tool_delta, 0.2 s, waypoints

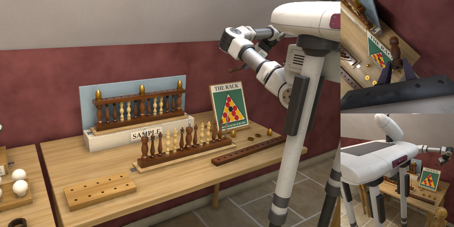R 414 300 1498, -54 81 23, 9 -21 97, 29. Base. Camera 635, 1 36 93, 100 -3 0

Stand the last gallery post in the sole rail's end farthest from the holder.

R518454500505481482471 B500500500
